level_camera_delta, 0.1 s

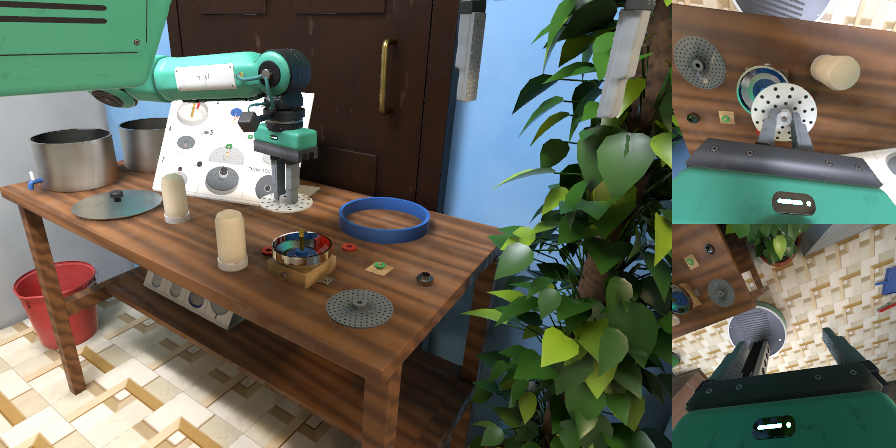R 165 48 394, 1 100 0, 70 -1 -71, 110. L -86 275 769, -1 100 0, -76 0 65, 21. Camera 1167, 1 39 92, 100 -1 0

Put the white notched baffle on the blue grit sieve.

R500500500500500500500 L527510476500463500479
